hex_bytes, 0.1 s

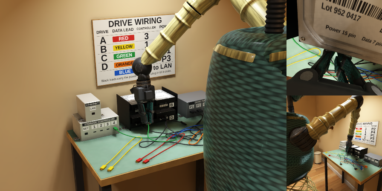R -1 556 1413, 6 99 -14, 90 0 43, 13. Base. Camera 619, -1 30 95, 100 3 0

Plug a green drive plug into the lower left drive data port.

82080380B800800800F04800800800
